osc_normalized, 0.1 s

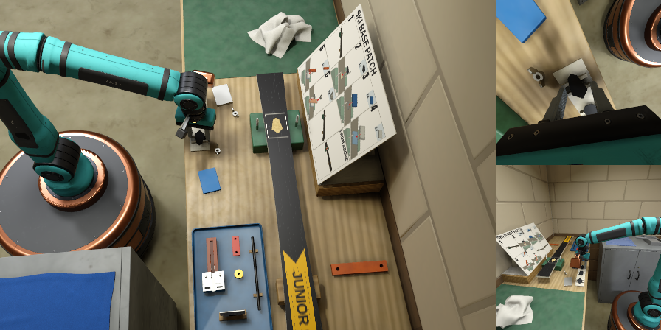R 447 -376 28, 0 0 -100, -65 76 0, 45. Base. Camera 98 -1034 1247, 29 35 -89, 77 -64 0

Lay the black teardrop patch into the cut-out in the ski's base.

[0.000, 0.000, 0.000, 0.000, 0.000, 0.000, 0.18, 0.000, 0.000, 0.000]
